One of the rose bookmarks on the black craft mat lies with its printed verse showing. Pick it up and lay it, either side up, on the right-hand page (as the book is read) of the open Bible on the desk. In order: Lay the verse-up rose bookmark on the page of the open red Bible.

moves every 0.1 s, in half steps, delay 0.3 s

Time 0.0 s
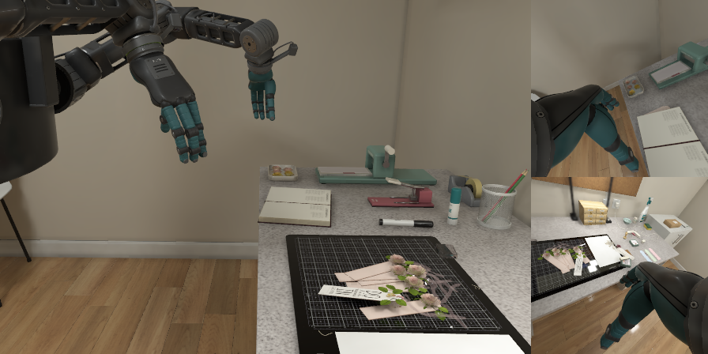C517 R469541441504596527561520423096t515488623i521606624m504606625r487607622e412498365 L508550567514598490512488401096t515512623i521394624m504394625r487393622e430491598

hold
Rm500498500
Ri498500500m500481499r500489501
Ri496500500m500456485r500458494
Ri495500500m502444462r502436467
Ri496500500m502457456r503447447
Rm502480467r502475456
Rr501495477
Rm500498493r500499493
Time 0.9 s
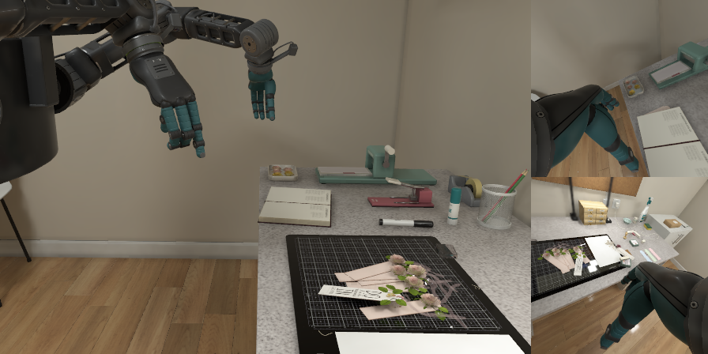C517 R469541441504596527561520423077t515488623i517605624m505554601r488552605e412498365 L508550567514598490512488401096t515512623i521394624m504394625r487393622e430491598

Rt500501501i500498501m500500495r500500494
R512510500498490498500t500512502i500484500r500501496
R531524502493476495500t500512501
R555542501489458494500t500514501
R574558504484442491500i500489486
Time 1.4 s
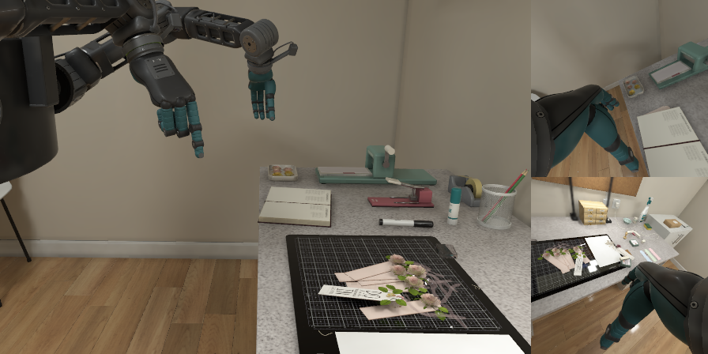C517 R469541441504596527561519423071t515488623i515604624m506543575r490539567e412498365 L508550567514598490512488401096t515512623i521394624m504394625r487393622e430491598

R584566502482434489500i501488483e518530498
R586570503481432487500t500500497e516526499
R586570503481430487500t500504494i500498494
R586572503481430487500t501510486i500500499
R586572501481430487500t501511483
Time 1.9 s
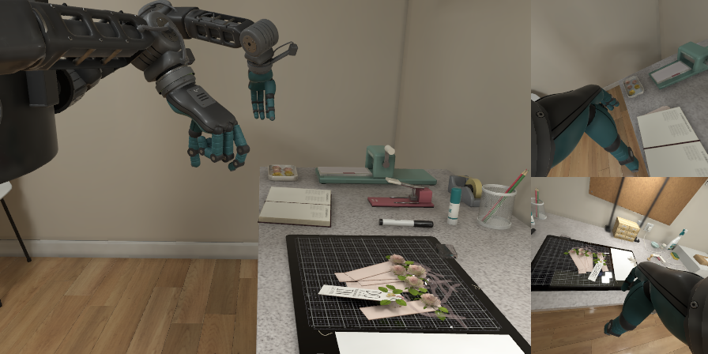C517 R486554441500599516589507456042t515504625i516578611m506544574r490540566e416503365 L508550567514598490512488401096t515512623i521394624m504394625r487393622e430491598

R584572502481430485500t500509493i500497499
R584574504481430485500t499505505i501492498m500500498r500500498e532524516
R582574502481430487500t500499501i499500500m501500500r501500500e538520525
R580572503482432489500t499500497i500499500r500500499e540520529
R574570502484436489500t500506493i501497499m500500498r500500498e543526532
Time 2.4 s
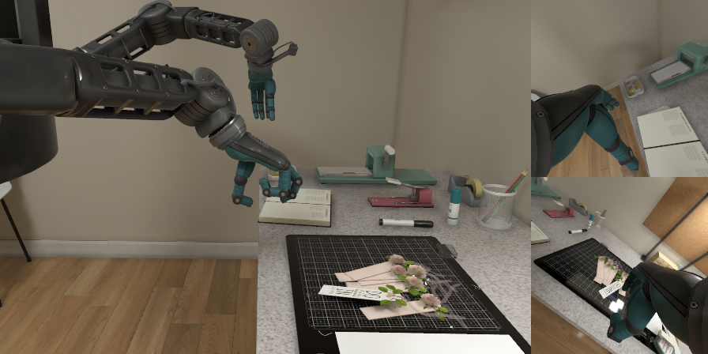C517 R507573441505600500598495516029t516516610i516576607m506544574r490540566e422511366 L508550567514598490512488401096t515512623i521394624m504394625r487393622e430491598

R570568503484440489500t499498499i500501500m500500501r500500501
R564564502486442489500t500499497i499504501r500500501
R560560503486444489500m500500502e536570530
R555560499486448491500
R551562498484450491500
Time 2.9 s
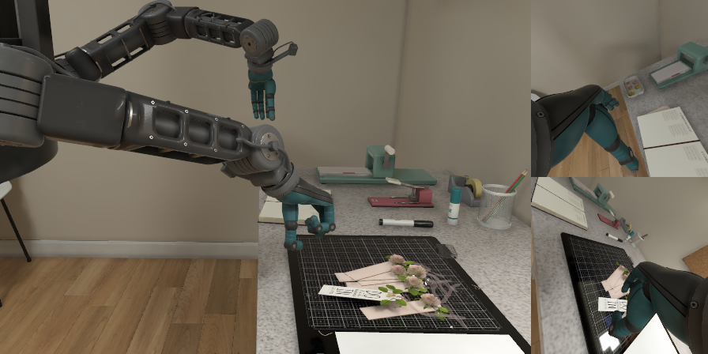C517 R527591442517598491573494568025t516518610i517573606m506543573r490540565e433517374 L508550567514598490512488401096t515512623i521394624m504394625r487393622e430491598

R543552500488462492500
R531542500495478495500
R516524499
R506510499
hold
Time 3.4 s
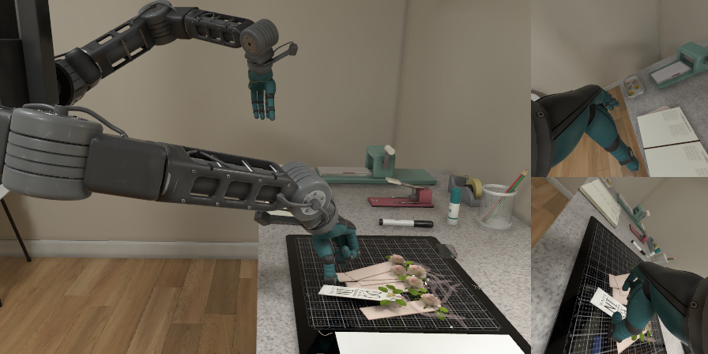C517 R540605442528596490540498591029t516517607i516577608m506544574r490540566e442534383 L508550567514598490512488401096t515512623i521394624m504394625r487393622e430491598

hold
R502508502498500500500
R504516501
R505524503
R505526503498500498500
R502524502
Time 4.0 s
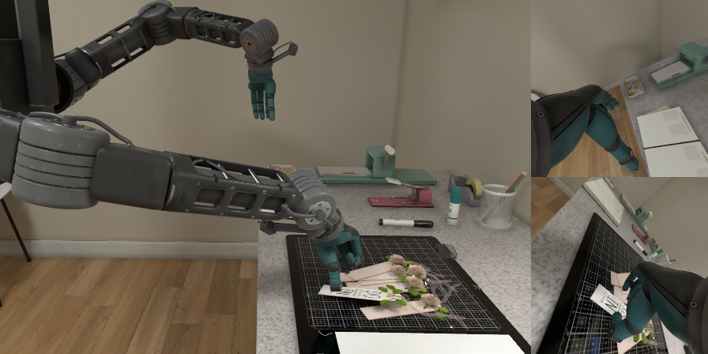C517 R542608442529595490539498592029t516517607i516577608m506544574r490540566e443538386 L508550567514598490512488401096t515512623i521394624m504394625r487393622e430491598

R500518500
R500512500
hold
R500502500
hold
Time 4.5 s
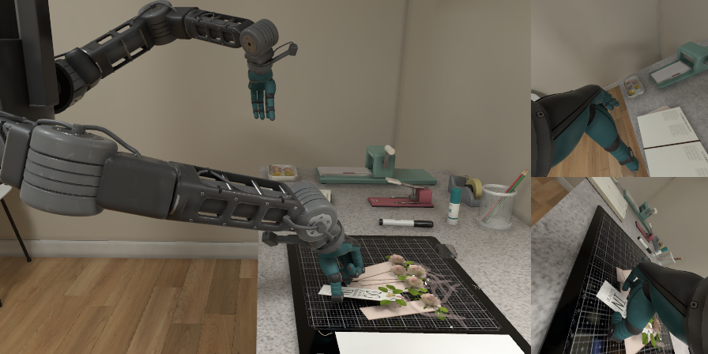C517 R542614442529595488539500592029t516517607i516577608m506544574r490540566e444541388 L508550567514598490512488401096t515512623i521394624m504394625r487393622e430491598

hold
Rt501506499i501495500
hold
Ri501495500
Ri500495500
Ri500496500
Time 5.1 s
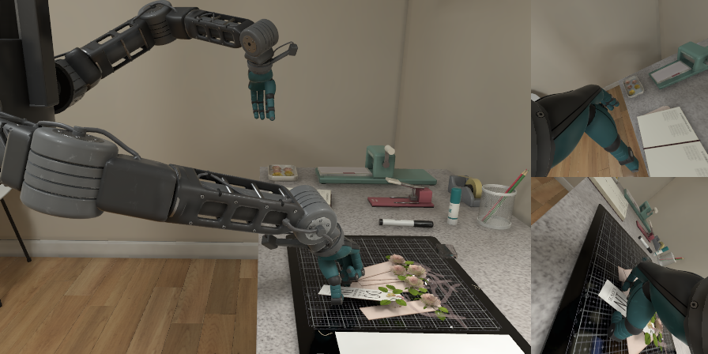C517 R542615442529595488539500592025t516519607i516575608m506544574r490540566e444541388 L508550567514598490512488401096t515512623i521394624m504394625r487393622e430491598

Rt500499500i500499500
Ri500499499m500500499r500500499
Rm500500497r500500497
Rt500502500i500496499
Rm500500497r500500497
Rm500500497r500501498
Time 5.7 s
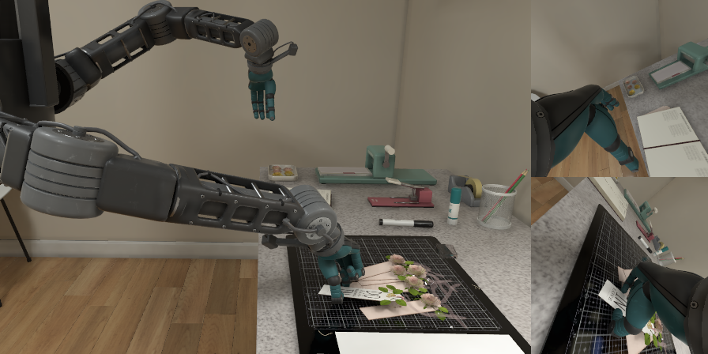C517 R542615442529595488539500592021t517522606i517571608m506544574r490540566e444541388 L508550567514598490512488401096t515512623i521394624m504394625r487393622e430491598

R500502500m500500497r500501498
hold
hold
R500500500
R500498500
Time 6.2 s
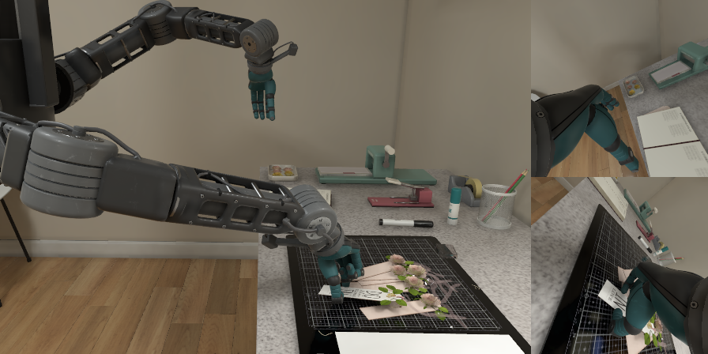C517 R542615442529595488539500592019t517522606i517569607m506544569r490541561e444541388 L508550567514598490512488401096t515512623i521394624m504394625r487393622e430491598

R500496500
R500494500
R500492500
R500492500
R500492500
R500490500t500502499i500497499
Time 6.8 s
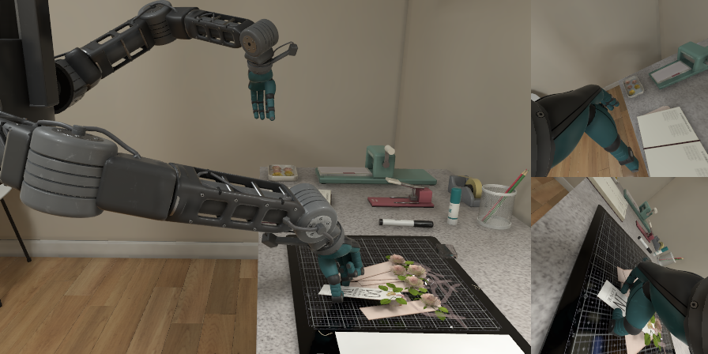C517 R542614442529595488539500592019t517523607i517569608m506544569r490541561e444541388 L508550567514598490512488401096t515512623i521394624m504394625r487393622e430491598

R500484500
R500474500e497482494
R500460500e496474493
R502448500e496468493
R500442500
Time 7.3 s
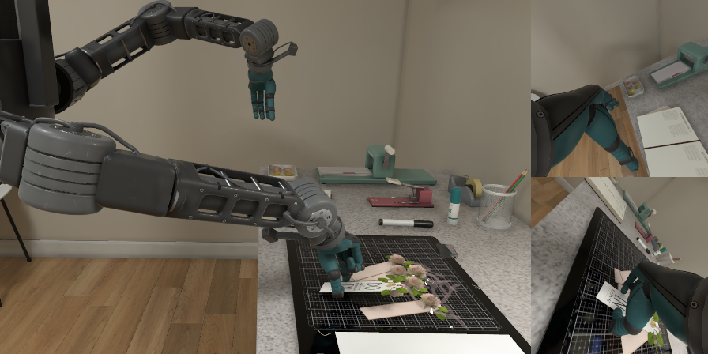C517 R542611442529595488539500592018t517523607i517569608m506544569r490541561e444540387 L508550567514598490512488401096t515512623i521394624m504394625r487393622e430491598

R500444500
R500454500
R500470500
hold
R500498500
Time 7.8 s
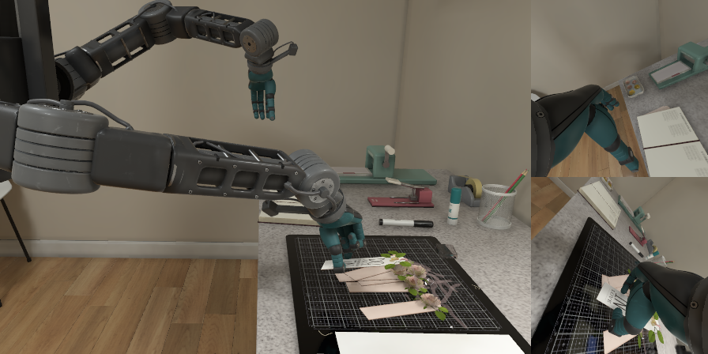C517 R542599442529595488539500592018t517523607i517569608m506544569r490541561e443533385 L508550567514598490512488401096t515512623i521394624m504394625r487393622e430490598

hold
hold
hold
hold
hold
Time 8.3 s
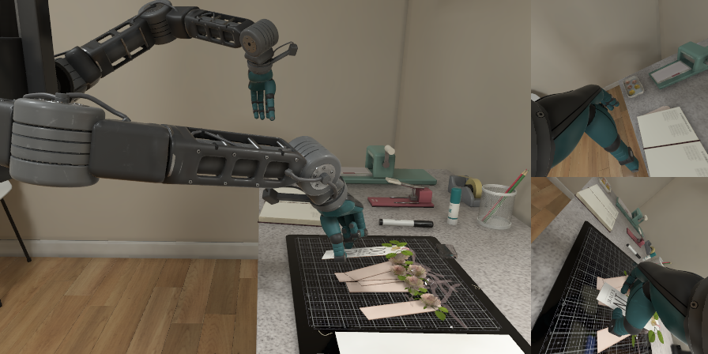C517 R542595442529595488539500592018t517523607i517569608m506544569r490541561e443531385 L508550567514598490512488401096t515512623i521394624m504394625r487393622e430490598

B500500506
B500500520
B500500537
B500500552
B500500564
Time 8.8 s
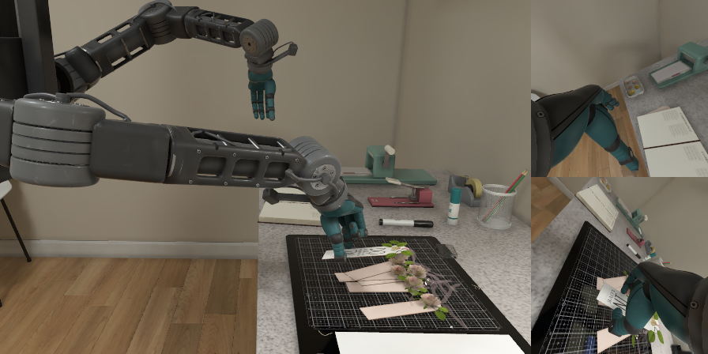C517 R543595443529595488538500592018t517523607i517569608m506544569r490541561e443531385 L507550567514598490512488402096t515512623i521394624m504394625r487393622e429490598

B500500571
B500500573
B500500571
B500500565
B500500554
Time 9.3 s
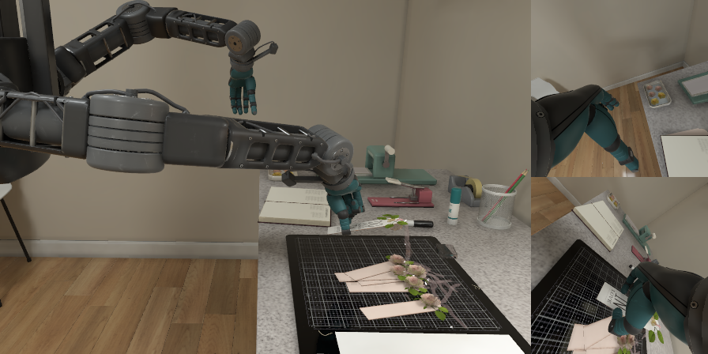C517 R549595477531595494520500598018t517523607i517569608m506544569r490541561e462531402 L491550593516598493531488406096t515512623i521394624m504394625r487393622e408490608

B500500540
B500500523
hold
R500500498502500500500
hold
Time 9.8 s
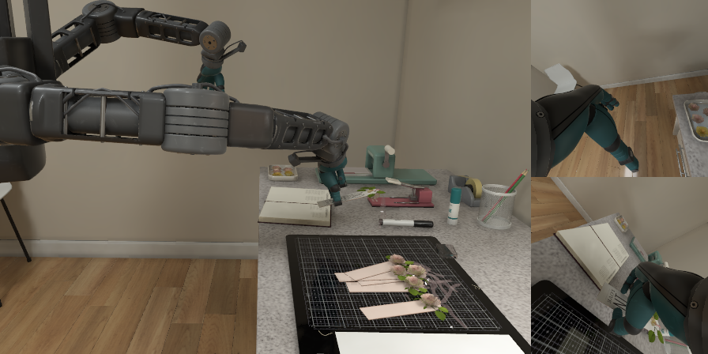C517 R547595517531595501499500600018t517523607i517569608m506544569r490541561e479531425 L466550618517598496550488414096t515512623i521394624m504394625r487393622e382490615

hold
hold
hold
hold
hold
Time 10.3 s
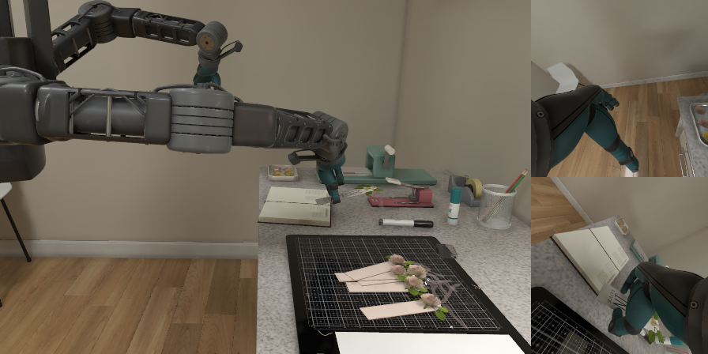C517 R547595519531595502498499600018t517523607i517569608m506544569r490541561e480531426 L464550619517598496551488415096t515512623i521394624m504394625r487393622e381490615

hold
hold
hold
hold
hold
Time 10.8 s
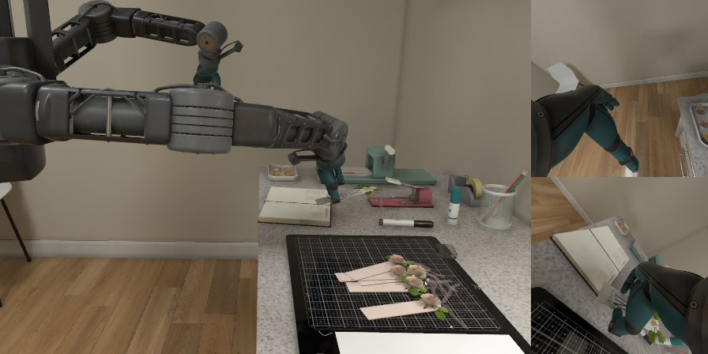C517 R547595519531595502498499600018t517523607i517569608m506544569r490541561e480531426 L464550619517598496551488415096t515512623i521394624m504394625r487393622e381490615

hold
hold
hold
hold
R487492513500502500500
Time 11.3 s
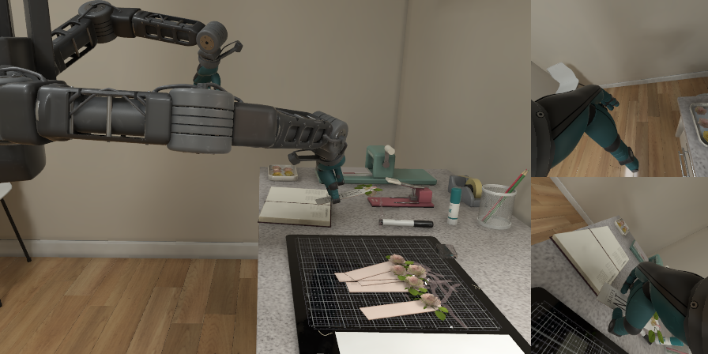C517 R547595519531595502498499600018t517523607i517569608m506544569r490541561e480531426 L464550619517598496551488415096t515512623i521394624m504394625r487393622e381490615

R471486528500506500500
R452486547500508500500
R442492556500510502500
R436500563500512502500e503466531
R434508563500512502500
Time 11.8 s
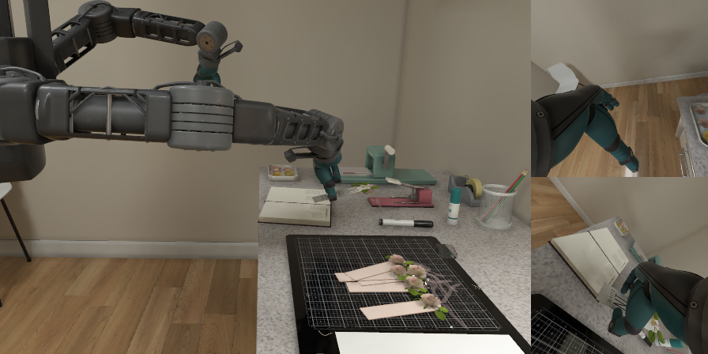C517 R544593522531595501499499600018t517523607i517569608m506544569r490541561e480530426 L464550619517598496551488415096t515512623i521394624m504394625r487393622e381490615

R436516563500512502500
R439526560500512502500
R447534551500510502500
R459538538502508502500e500500535
R474536525502508502500
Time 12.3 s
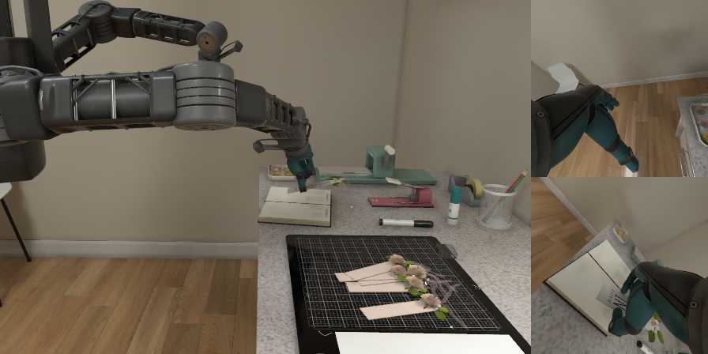C517 R529594537530596498509500600018t517523607i517569608m506544569r490541561e480523434 L464550619517598496551488415096t515512623i521394624m504394625r487393622e381490615

R486528515500506500500
R494518507
hold
hold
hold
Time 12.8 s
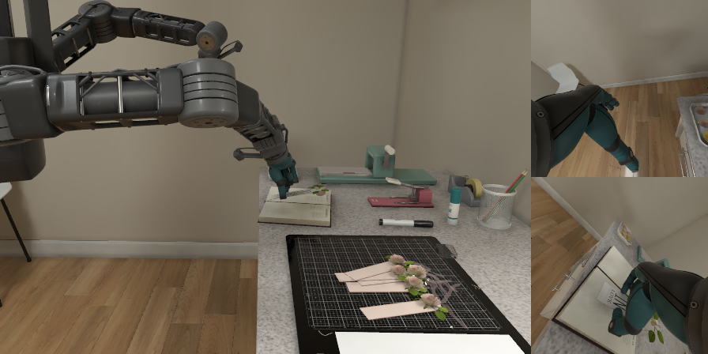C517 R519603546528596495517500599018t517523607i517569608m506544569r490541561e480523443 L464550619517598496551488415096t515512623i521394624m504394625r487393622e381490615

R500506498502500502500
R500516498501502506500
R500524498502502509500
R500524502502502509500
R502524500
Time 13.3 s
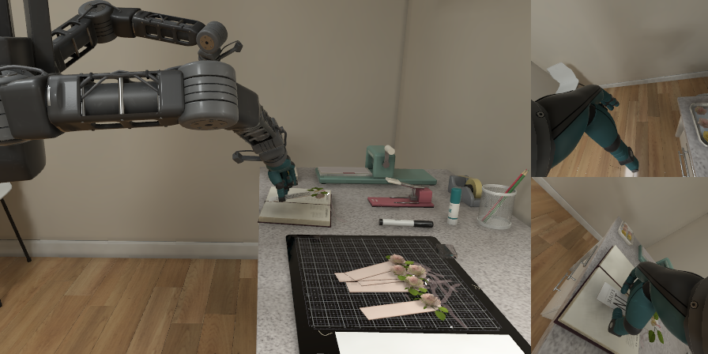C517 R519605546527596496517500599018t517523607i517569608m506544569r490541561e480524443 L464550619517598496551488415096t515512623i521394624m504394625r487393622e381490615

R502518500501500504500
R500514500
R500510498
R500506500
R500504500
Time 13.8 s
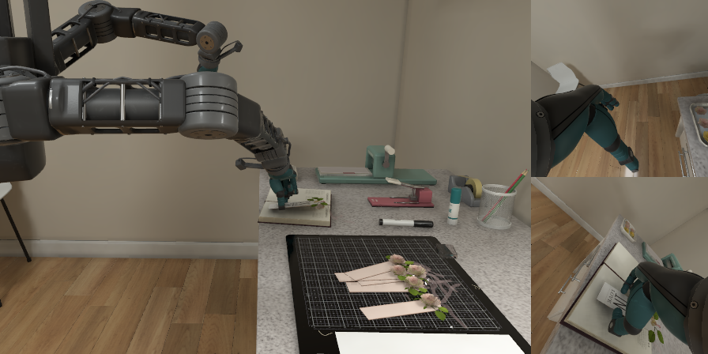C517 R519610546521598496518500598018t517523607i517569608m506544569r490541561e480528444 L464550619517598496551488415096t515512623i521394624m504394625r487393622e381490615

R500502500
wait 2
Rt499501499
Ri500499500
Rt500499500i500501500
Rt500496501i500503500
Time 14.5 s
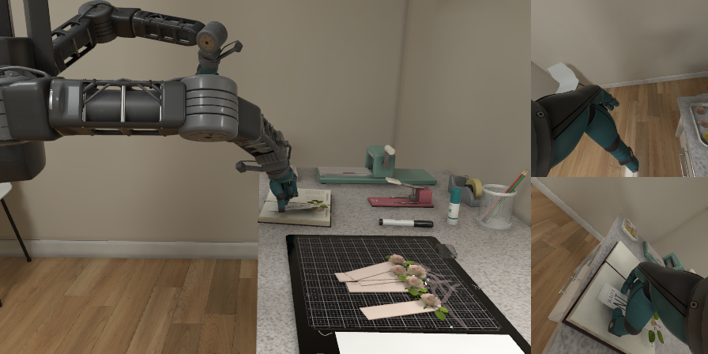C517 R519612546521598496518500598018t517523607i517569608m506544569r490541561e480529444 L464550619517598496551488415096t515512623i521394624m504394625r487393622e381490615

Rt499494501i499505500
Rt498492501i499509500m500500503r500499502
Rt499493500i499507500m500500504r500499504
Rt500498500m500500504
R500498500i500501500m500500503r500500503
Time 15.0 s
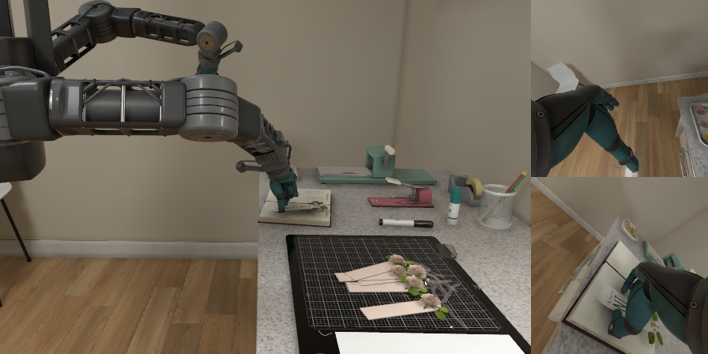C517 R519611546521598496518500598023t516520607i517572608m506544569r490541561e480529444 L464550619517598496551488415096t515512623i521394624m504394625r487393622e381490615

R500492500
R500484500
R498468498498500498500
R497452493499500496500t500497504i499505507e499468485
R495430485499500496500t500493511i499510514e498452475
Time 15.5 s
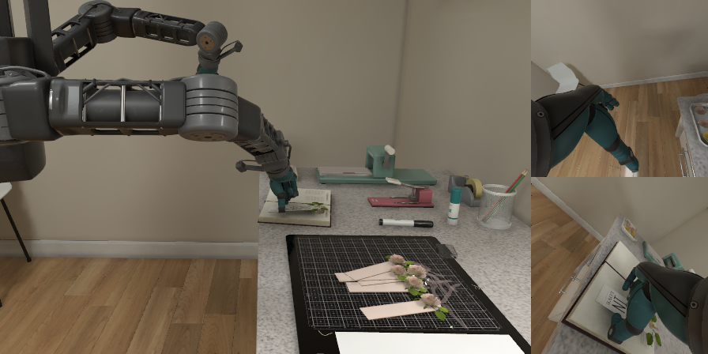C517 R519611546521598496518500598031t515515608i516579608m506543573r490540565e480529444 L464550619517598496551488415096t515512623i521394624m504394625r487393622e381490615

R495418470499500494500t499491513e496448462
R490418453497500493500i500504507
R486428437497500493500
R482442426499500494500t499499501
R482456418499500494500t500499500
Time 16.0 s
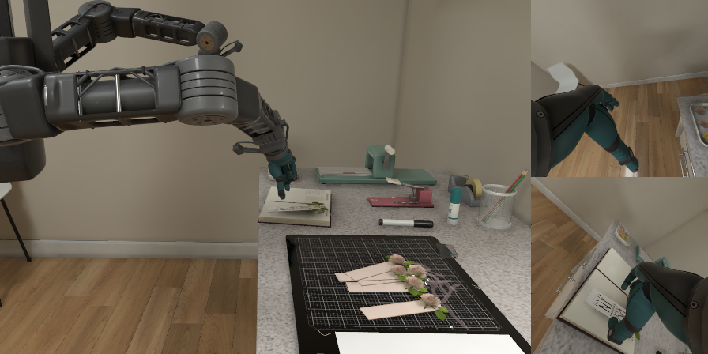C517 R518597543525597496518500598042t515509617i515588620m506543574r490540566e480520438 L464550619517598496551488415096t515512623i521394624m504394625r487393622e381490615

R481472420497500495500e478482419
R483482430497500495500t501500500e478488433
R487490448e481496447
R492496461t500501500e486500462
R497500479t499500500
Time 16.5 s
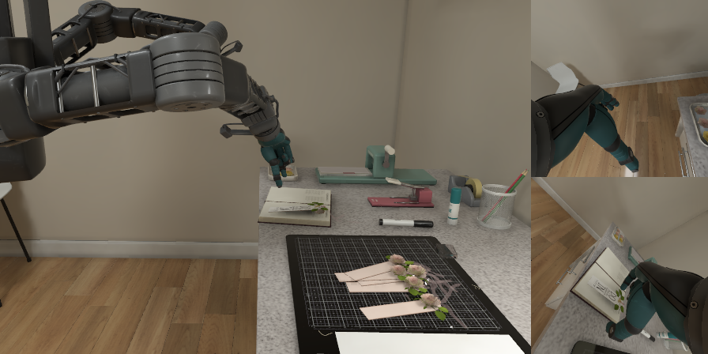C517 R514583524531595495518500598045t514505621i515588622m506543574r490540566e476513417 L464550619517598496551488415096t515512623i521394624m504394625r487393622e381490615

R499500494
R500500502500500500500
hold
hold
hold
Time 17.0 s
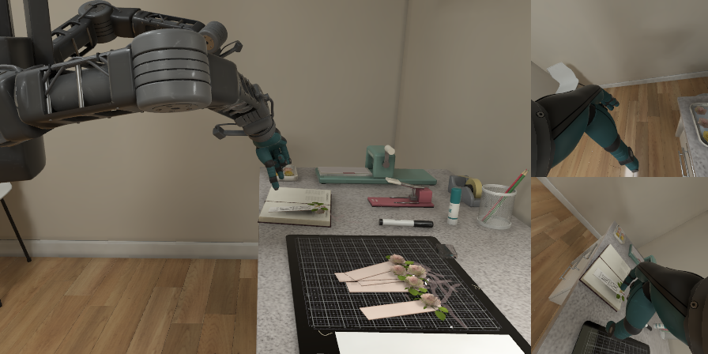C517 R512581515532595494518500598045t514506621i515588622m506543574r490540566e473512409 L464550619517598496551488415096t515512623i521394624m504394625r487393622e381490615

hold
hold
hold
hold
hold
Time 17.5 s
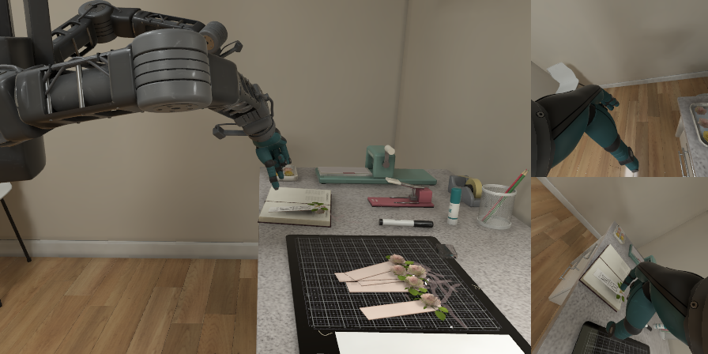C517 R512581515532594494518500598045t514506621i515588622m506543574r490540566e473512409 L464550619517598496551488415096t515512623i521394624m504394625r487393622e381490615

hold
hold
hold
